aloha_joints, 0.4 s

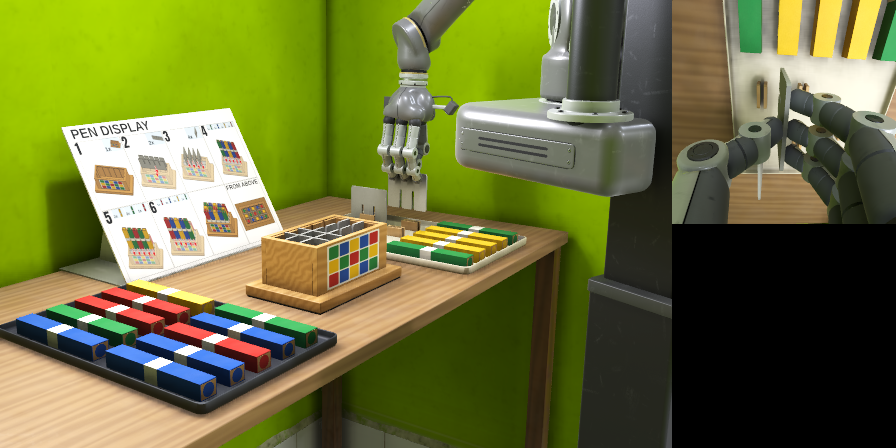R joints 37 56 33 81 -47 62 -127, 673 -168 139, -2 6 -100, -37 93 6, 0, tips 0 -12 176, 30 11 178, 0 11 178, -30 10 178. Torso joints 837. Base. Camera -644 863 433, 82 -53 -24, -54 -84 0
[0.652, 0.986, 0.569, 1.413, -0.817, 1.089, -2.209, 0.00, 0.000, -0.012, 0.176, 0.030, 0.011, 0.178, 0.000, 0.011, 0.178, -0.030, 0.010, 0.178, 0.837, 0.000, 0.000, 0.000]

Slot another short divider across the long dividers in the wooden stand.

[0.720, 0.890, 0.683, 1.614, -0.706, 1.098, -2.187, 0.00, 0.000, 0.000, 0.170, 0.030, 0.005, 0.176, 0.000, 0.005, 0.175, -0.030, 0.003, 0.175, 0.838, 0.000, 0.000, 0.000]
